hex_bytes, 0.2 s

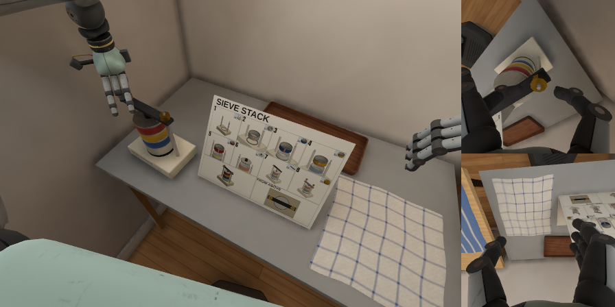R 372 295 194, 0 100 1, -88 0 47, 112, tips 0 -65 145, 23 64 147, 0 64 147, -23 64 147. L -332 430 567, 1 100 0, -26 0 96, 47, tips 0 34 129, 23 -103 129, 0 -31 131, -23 -102 129. Base. Camera 689, 0 80 61, 100 0 0

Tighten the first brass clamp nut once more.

8008008008008008001BF8008008008008008008008008008008008007FF7FF8BB8018007EFC158007AB800800800800800854800800800800800800800
